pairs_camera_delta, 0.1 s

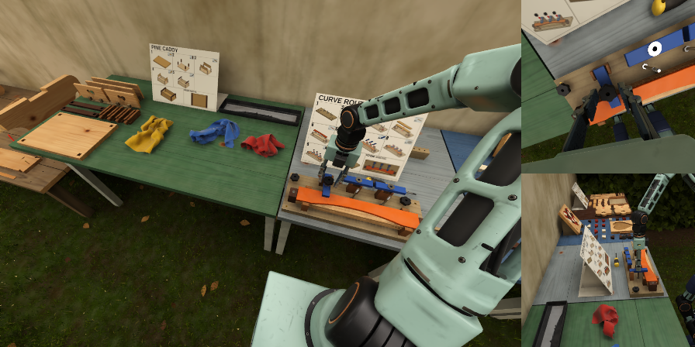R 254 22 753, 0 61 80, 91 33 -25, 46. Base. Camera 1528, 0 -61 -79

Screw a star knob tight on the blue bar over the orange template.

position x=+0 y=+0 z=+0 rotation rx=+0.0 ry=-17.9 rz=-23.5 | base forward=+0 left=+0 turn_left=+0.0
